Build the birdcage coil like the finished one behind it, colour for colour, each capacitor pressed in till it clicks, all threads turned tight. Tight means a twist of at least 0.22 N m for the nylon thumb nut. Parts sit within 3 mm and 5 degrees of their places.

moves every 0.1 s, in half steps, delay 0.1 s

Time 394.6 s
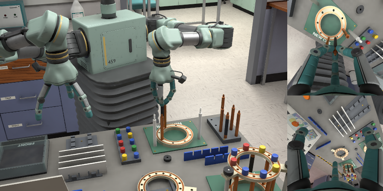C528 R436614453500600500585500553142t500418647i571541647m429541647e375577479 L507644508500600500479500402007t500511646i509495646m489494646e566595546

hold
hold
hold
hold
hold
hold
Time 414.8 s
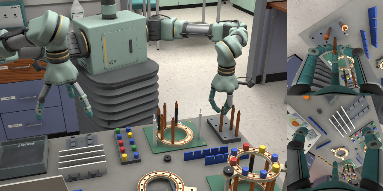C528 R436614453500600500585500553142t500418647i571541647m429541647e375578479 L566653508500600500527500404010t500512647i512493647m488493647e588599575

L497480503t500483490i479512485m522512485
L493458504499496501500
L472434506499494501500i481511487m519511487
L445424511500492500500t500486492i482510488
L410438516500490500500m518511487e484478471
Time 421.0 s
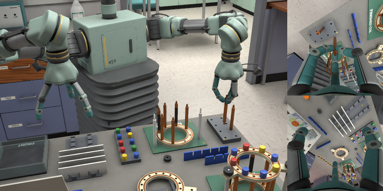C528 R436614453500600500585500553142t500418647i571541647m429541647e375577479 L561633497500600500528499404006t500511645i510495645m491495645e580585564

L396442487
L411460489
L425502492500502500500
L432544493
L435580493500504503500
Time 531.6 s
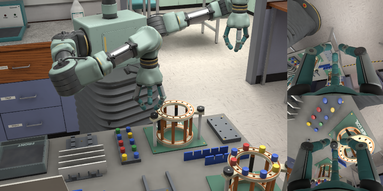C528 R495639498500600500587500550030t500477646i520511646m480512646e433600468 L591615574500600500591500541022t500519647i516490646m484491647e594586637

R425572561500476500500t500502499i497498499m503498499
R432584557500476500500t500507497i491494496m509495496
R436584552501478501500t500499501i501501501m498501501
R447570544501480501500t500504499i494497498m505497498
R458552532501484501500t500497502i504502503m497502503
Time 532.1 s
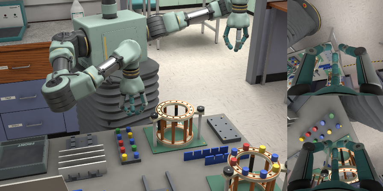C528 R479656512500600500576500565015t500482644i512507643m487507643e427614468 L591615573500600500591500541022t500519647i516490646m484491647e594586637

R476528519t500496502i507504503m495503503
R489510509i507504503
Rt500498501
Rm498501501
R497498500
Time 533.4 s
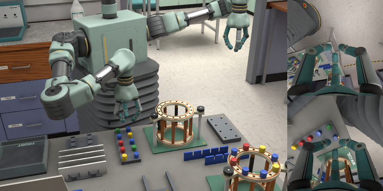C528 R476662514500600500573500569026t500479646i518510646m482510647e425617468 L591615573500600500591500541022t500519647i516490646m484491647e594586637

R496532502499500499500
R496548502
R497552500
R497546500
R496536502
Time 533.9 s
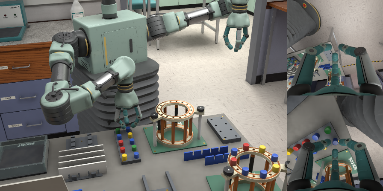C528 R476671515500600500573500569026t500479647i518510646m482510647e423623469 L591615573500600500591500541022t500519647i516490646m484491647e594586637

R496520502
R499508501
hold
hold
hold
R497498500500498500500t500504500i497498500m504498500
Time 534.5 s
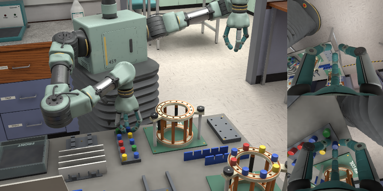C528 R476674515500600500573500569026t500479647i518510646m482510647e423625470 L591615573500600500591500541022t500519647i516490646m484491647e594586637

R497498500500496500500t500505500i496498500
R497498500500494500500t500505500i496498500m505497500
R497498500500494500500t500505500i496498500m505497500
R497498500500494500500t500502499i497498499m503498499
R499494501500494500500t500510495i487492493m513493492
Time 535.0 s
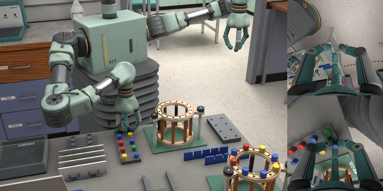C528 R476674514500600500570500571015t500485647i514508647m487508647e423625470 L591615573500600500591500541022t500519647i516490646m484491647e594586637

R500478500t500517490i478487485m522488484
R506458497500496500500t500517490i478488484m522487484
R521432487500494500500i478488485m521488486
R539416476500492500500t500517490i477488484m522487484
R554404469500490500500t500518489i476487483m523487483
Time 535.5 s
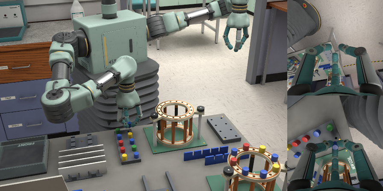C528 R479664512500600500567501575011t500486645i512507645m488507645e426617468 L591615573500600500591500541022t500519647i516490646m484491647e594586637

R563402466501488499500m524486483
R567404462501488499500
R571410460500488500500t500519489i475486482m524486482
R577418454499488499500m525486482
R584430453499488499500
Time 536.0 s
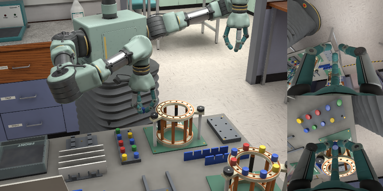C528 R495644503500600500560500580011t500487645i512507645m488507645e435599469 L591615573500600500591500541022t500519647i516490646m484491647e594586637

R588456448499488499500
R587484450500490500500
R566510460500492500500
R542524474
R517520488
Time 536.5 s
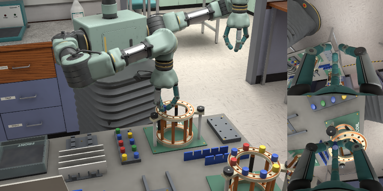C528 R512641493499600501554500584011t500487645i512507645m488507645e445593472 L591615573500600500591500541022t500519647i516490646m484491647e594586637

R504510496
R499500501
hold
hold
hold
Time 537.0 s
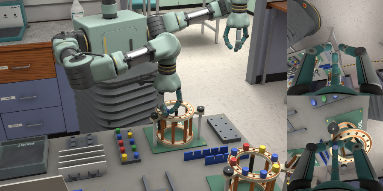C528 R513643493500600500554500584011t500487645i512507645m488507645e446594473 L591615573500600500591500541022t500519647i516490646m484491647e594586637

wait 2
R497500500
R497504500
R497508500
R497514503
R496518502
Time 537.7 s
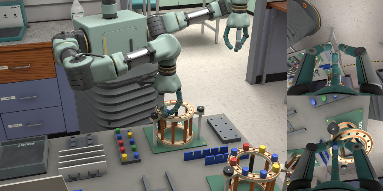C528 R513644493500600500554500584011t500487645i512507645m488507645e446595472 L591615574500600500591500541022t500519647i516490646m484491647e594586637

R497522500i474487481m524485482
R497524500
R497522500
hold
R497506500t500520489i474486481m526485481
R497500500
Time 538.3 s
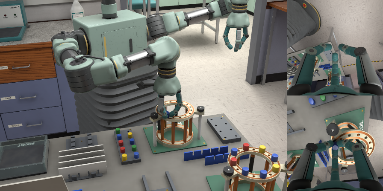C528 R513646493500600500554500584011t500487645i512507645m488507645e446597472 L591615574500600500591500541022t500519647i516490646m484491647e594586637

R497498500
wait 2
R497498500t500515492i479489487m520488487
Rt500505497i492496496m507496496
R497496500t500499500i501500500m499500500
R497496500t500498500i502501500m499501500
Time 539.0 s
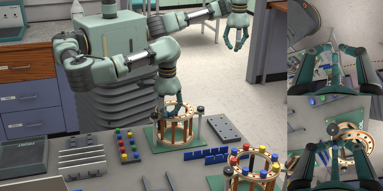C528 R513645493500600500554500584015t500485645i514508646m487507646e446596472 L591615574500600500591500541022t500519647i516490646m484491647e594586637

R497494500t500497500i502501500m498501500
R497490500
R493474499i501501500m498501500
R484458493499498499500
R461458477499492499500t500499500
R437472459500484500500t500498501i502501500m498501500
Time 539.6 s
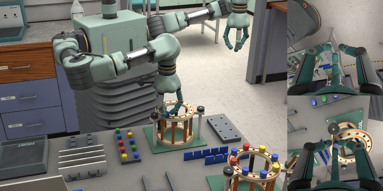C528 R512641492500600500553500585020t500483645i515509646m484509646e444592472 L591615573500600500591500541022t500519647i516490646m484491647e594586637

R421502447500480500500t500497501
R420528445500478500500e417522476
R428562451500476500500i501501501m499501501e423546479
R435586458500476500500i501501501
R443602462500474500500
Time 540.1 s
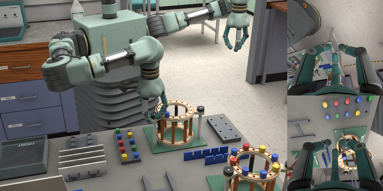C528 R496646481500600500539500592025t500480646i518510646m482510646e426597467 L591615573500600500591500541022t500519647i516490646m484491647e594586637

R445604464500476500500
R453600469500478500500
R460592475500482500500
R473576485500488500500
R486556492
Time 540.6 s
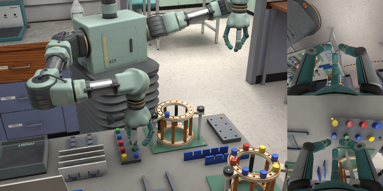C528 R485668474500600500522500597025t500480646i518511647m482510647e414610467 L591615573500600500591500541022t500519647i516490646m484491647e594586637

R496530499
hold
hold
hold
hold
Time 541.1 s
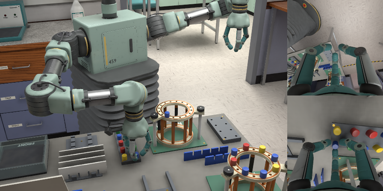C528 R484674474500600500521500598025t500480646i518511647m482510647e414612467 L591615573500600500591500541022t500519647i516490646m484491647e594586637

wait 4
R497496500500498500500t500504500i495497500m505497500
R497496500500494500500
Rt500504500m505497499
R497498503500494500500t500504500i496497499m504498499
R497498503500494500500t500501499i496498498m504498498
R499496501500492500500t500508496i487493493m513493493
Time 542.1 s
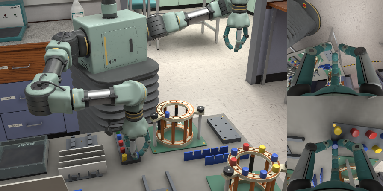C528 R484674474500600500518500598015t500484647i514508647m487508647e414612467 L591615573500600500591500541022t500519647i516490646m484491647e594586637

R499478501t500516491i479488486m521488486
R500454503500496500500t500518490i476487484m524486484
R507422507499490499500t500518490i477487484m523487484
R516398512499482499500i477487483m523487483
R525384521500476500500
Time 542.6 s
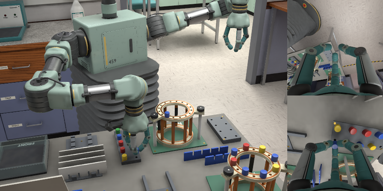C528 R485665474500600500512500599011t500486645i512507646m489506646e416604466 L591615573500600500591500541022t500519647i516490646m484491647e594586637

R535382527500474500500m523486483
R548392537500474500500t500519489i476487483
R562404548500474500500
R576426559501474501500m524486483
R588444564500474500500
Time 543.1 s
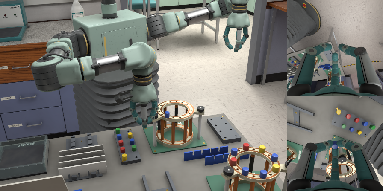C528 R496642482500600500492500600011t500486645i512507646m489506646e429588469 L591615573500600500591500541022t500519647i516490646m484491647e594586637

R596468570500474500500
R598484571500474500500
R598500574500472500500
R598508574501474499500
R596514573500474497500
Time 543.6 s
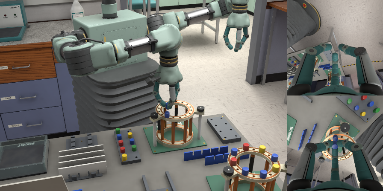C528 R518637497499600500471500596011t500486645i512507646m489506646e454584478 L591615574500600500591500541022t500519647i516490646m484491647e594586637

R588518567500476497500
R568522551499482499500
R545524534500488500500
R520516517
hold
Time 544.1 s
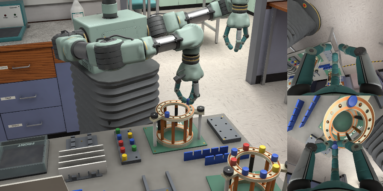C528 R535642508499600500458500591011t500486645i512507646m489506646e469586486 L591615574500600500591500541022t500519647i516490646m484491647e594586637

R497498500500500497500
hold
hold
R497500503
hold
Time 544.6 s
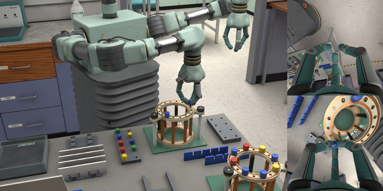C528 R536642509500600500457500590011t500486645i512507646m489506646e469587486 L591615573500600500591500541022t500519647i516490646m484491647e594586637

R496506504
R496510502
R496516502e506522500
R496520502i476486483m524485482
R496522502
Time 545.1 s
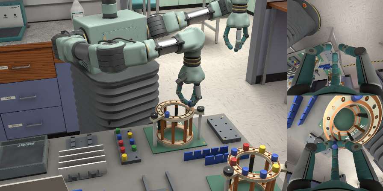C528 R536644509500600500457500590011t500486645i512507646m489506645e469589486 L591615574500600500591500541022t500519647i516490646m484491647e594586637

R497524500
R499522501t500520489i475485482
Rm524484481
R496510502t500520488i474485480m526485480
R496502502
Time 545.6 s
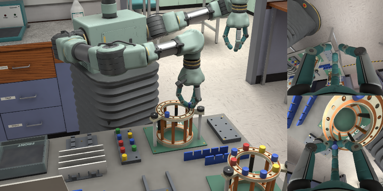C528 R536645509501600499458501591011t500486645i512506645m489506645e469590486 L591614574500600500591500541022t500519647i516490646m484491647e594586637

R496500502i473485480
Rt500521488
hold
hold
Rt500511494i485492491m515492491
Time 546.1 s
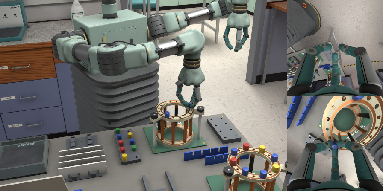C528 R536645509500600500457501590011t500485645i512506645m489506645e469590486 L591615574500600500591500541022t500519647i516490646m484491647e594586637

R497500503t500501500i499500500m501500500
R497498503t500499500i501501500m499501500
Rt500498500i502501500m498501500
R497498500t500497499i502501499m498501499
R497492500
R493476499t500499500i501501500m499501500
R484458493500502500500t500501501i502501501m498501501
R457458476500506500500t500499501i502502501m497502501
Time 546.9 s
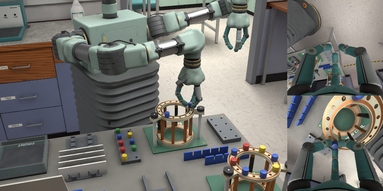C528 R535643509500600500457500590019t500481645i515508645m486508645e468588486 L591615573500600500591500541022t500519647i516490646m484491647e594586637

R428468456500510500500i503502501m497502501
R404482441500512500500t500498501
R395490436500514500500m498501501
R392496433500514500500
R391498435500516500500
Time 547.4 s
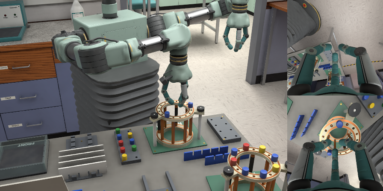C528 R518638498500600500465500594025t500480647i518510646m483510646e449585475 L591615573500600500591500541022t500519647i516490646m484491647e594586637

R392502436500514500500
R394508435500516500500e393516467
R400526437501514501500e399530473
R404544441501514501500
R414568448501514501500
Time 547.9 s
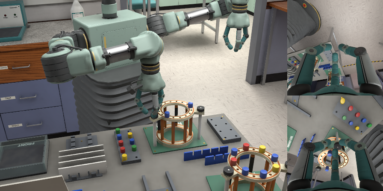C528 R495641484501600500476500597025t500479647i518510646m482510647e424590468 L591615574500600500591500541022t500519647i516490646m484491647e594586637

R423584454499516501500
R431594459499516501500
R437596462499514501500
R445594467500512500500
R456588474500510500500
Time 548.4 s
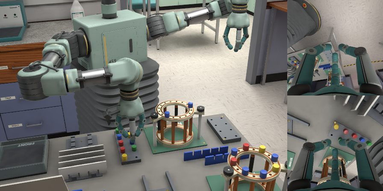C528 R479661474499600500487500599025t500479647i518510646m482510647e408603467 L591615573500600500591500541022t500519647i516490646m484491647e594586637

R471572484
R484554493499504499500
R493530499
hold
hold
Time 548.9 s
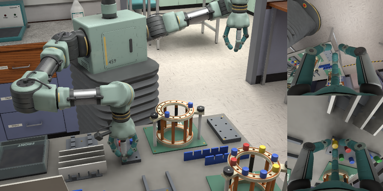C528 R474674471500600500491500600025t500479647i518510646m482510647e404610467 L591615573500600500591500541022t500519647i516490646m484491647e594586637

hold
R499496501500498500500t500504500i497498500m504498500
R500496500500496500500t500505500i496498500m505497500
R499496501500494500500t500505500i496498500
R499498501500492500500t500505500i496498500m505497500
R497498500500492500500t500501500i499500500m502499500
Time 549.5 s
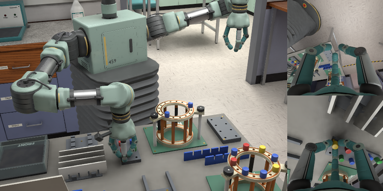C528 R474674471500600500489500599016t500484647i514508647m486508647e404610467 L591615573500600500591500541022t500519647i516490646m484491647e594586637

R497496500500494500500t500508496i491494495m511494494
R500480503t500514492i483490489m518489488
R506458506500498500500i483490489m518489488
R524432512500496500500i484491490m516490489
R541414520m517490489
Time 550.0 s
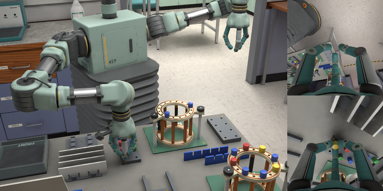C528 R475670472500600500485500599012t500487646i513507645m488507646e405606467 L591615573500600500591500541022t500519647i516490646m484491647e594586637

R557404527500494500500t500513493i483491490m517489489
R563402532500494500500
R569404535500494500500
R573408537500494500500
R582420539500494500500
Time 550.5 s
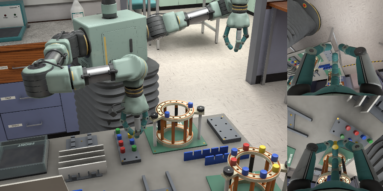C528 R489649478500600500481500598012t500487646i513507645m488507646e421593467 L591615573500600500591500541022t500519647i516490646m484491647e594586637

R589434543500494500500
R597452549500494500500
R603464549500494500500
R606480551501492499500
R606494551
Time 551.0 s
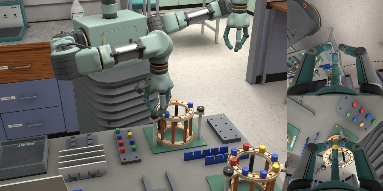C528 R510637487499600500476500597012t500487646i513507645m488507646e445585473 L591615573500600500591500541022t500519647i516490646m484491647e594586637

R602508550500494497500
R594518546499494499500
R572524535
R547526523
R520518511
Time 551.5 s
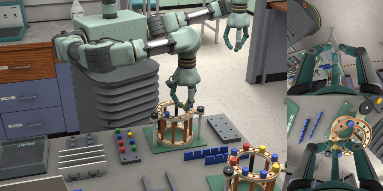C528 R532640497499600500472500596012t500487646i513507645m488507646e464587483 L591615574500600500591500541022t500519647i516490646m484491647e594586637

R504508504
hold
hold
hold
hold
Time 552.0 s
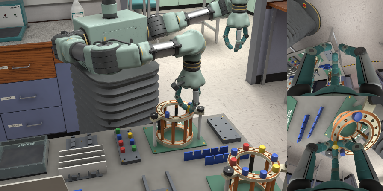C528 R534642497500600500472500596012t500487646i513507645m488507646e465588483 L591615573500600500591500541022t500519647i516490646m484491647e594586637

R497500503
R497504503
R496508502
R497512500
R496518502t500514492i482490489m518488487
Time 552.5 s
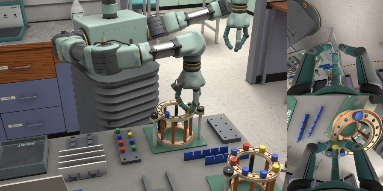C528 R534643497500600500472500596012t500486646i513507645m488507646e465589483 L591615573500600500591500541022t500519647i516490646m484491647e594586637

R497522503t500515491i481489488m520488486
R497524503t500516491m520487486
R496522502t500518490i478488486m522486484
Rt500520489i476488484m523486483
R496508502t500520488i475487483m524485482
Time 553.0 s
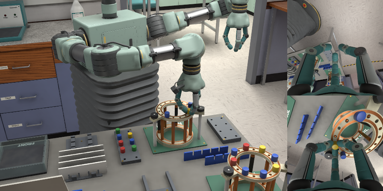C528 R534646497500600499472501596011t500486645i512507645m489506645e465590483 L591615574500600500591500541022t500519647i516490646m484491647e594586637

R497500503t500521488
R497498503
Rm525485481
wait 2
R497498503t500511495i487493493m513492492
Rt500501500i499500500m501500500
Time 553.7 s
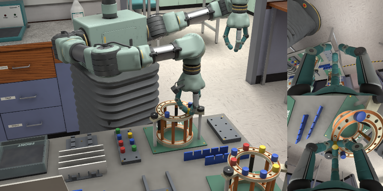C528 R534645497500600500472500596013t500485646i513507645m488507646e465590483 L591615573500600500591500541022t500519647i516490646m484491647e594586637

R496496502t500499500i501501500m499501500
Rt500498500i502501500m498501500
R497496500t500497499i502501499m498501499
R496490502
R492474500i501501500
R479458496i501501501m497502501
R447458486t500498501i502501501m497502501
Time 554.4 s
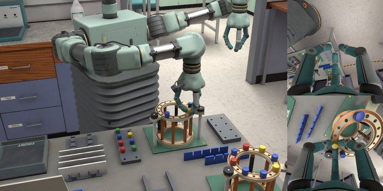C528 R533643498500600500472500596019t500482645i516508645m486508645e464587482 L591615574500600500591500541022t500519647i516490646m484491647e594586637

R413470478i502501501m497502501e427492458
R386484469t500498501i502501501
R375492466i501501501
R373498465
R373504468
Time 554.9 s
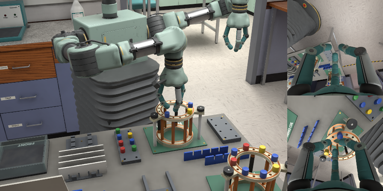C528 R513638492500600499472501596025t500480646i518510647m483510646e442586472 L591615573500600500591500541022t500519647i516490646m484491647e594586637

R378516469
R382534470
R396560473
R410584475
R423598479
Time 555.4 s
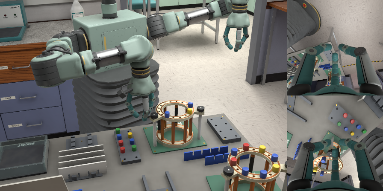C528 R487646485500600500472500596025t500480646i518510647m483510646e417593467 L591615574500600500591500541022t500519647i516490646m484491647e594586637

R429604482
R437602484
R449594487
R466576492
R483556498
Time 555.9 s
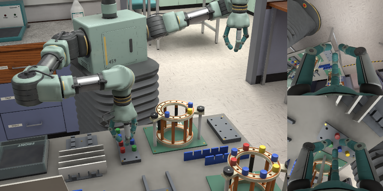C528 R473668482500600500472500596025t500480646i518510647m483510646e404607467 L591615573500600500591500541022t500519647i516490646m484491647e594586637

R494530500
hold
R499500501
hold
hold
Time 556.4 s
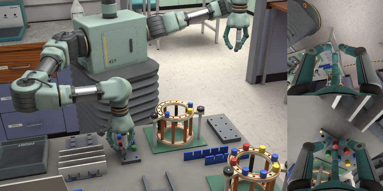C528 R472674482500600500472500596025t500480646i518510647m483510646e403609467 L591615573500600500591500541022t500519647i516490646m484491647e594586637

Rt500504500i495498500m503498500
R497498500500504500500
R497498500500506500500t500505500i495497499m503498500
R497498500500506500500t500504500i496497499m504498500
R499498501500506500500t500504500i497498500
R499494501500506500500t500501500i499499500m501500500
